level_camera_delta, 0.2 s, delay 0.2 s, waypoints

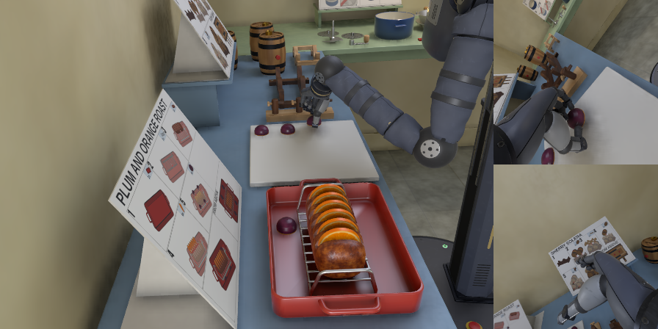R 134 161 1425, -53 35 -77, -83 -5 55, 96, tips 15 -12 123, 21 106 124, 4 106 125, -13 107 122, -28 104 102. L 158 559 1200, -25 97 3, -11 0 -99, 22, tips 17 -21 106, 17 -72 108, 6 -44 68, -10 -41 61, -21 -40 55. Base. Camera 591, -3 50 87, 100 6 0

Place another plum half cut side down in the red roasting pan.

R500500500 L508477431500499501497t500499499i500503499m500500500r500501500l500500500 B500500500
